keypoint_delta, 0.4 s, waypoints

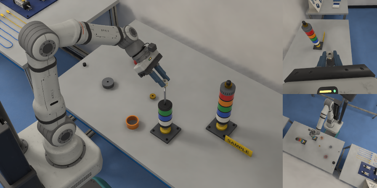R 23 1107 1023, 60 70 -38, -53 0 -85, 23. Base. Camera 2194, -4 75 66, 100 6 0

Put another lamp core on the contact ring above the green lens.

R500555500494501490506501510 B500500500
